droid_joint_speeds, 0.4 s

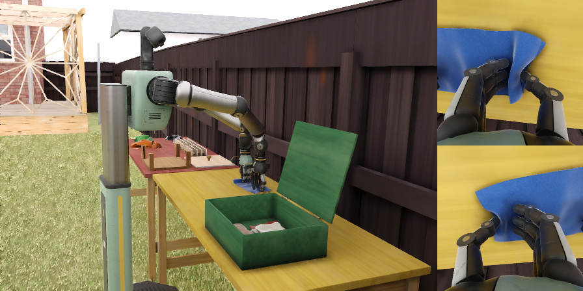R joints 81 6 -124 51 -53 15 56, 634 -102 19, 2 5 -100, 7 100 5, 22, tips 0 -27 145, 23 15 146, 0 12 147, -23 11 147. L joints 79 -2 -125 39 -56 20 47, 640 66 19, -1 -5 -100, 6 100 -5, 21, tips 0 27 145, 23 -12 147, 0 -12 147, -23 -14 147. Torso joints 849. Base. Camera -476 -1945 634, 42 89 -18, 91 -42 1

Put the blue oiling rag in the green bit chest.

[-0.01, 0.00, 0.02, -0.02, 0.02, 0.02, -0.01, 0.94, 0.000, 0.012, 0.000, 0.000, -0.014, 0.000, 0.000, -0.014, 0.000, 0.000, -0.014, 0.001, -0.01, -0.03, 0.00, -0.05, 0.00, 0.03, 0.00, 0.96, 0.000, -0.012, 0.000, 0.000, 0.014, 0.000, 0.000, 0.017, 0.001, 0.000, 0.017, 0.000, 0.000, 0.000, 0.000, 0.000]
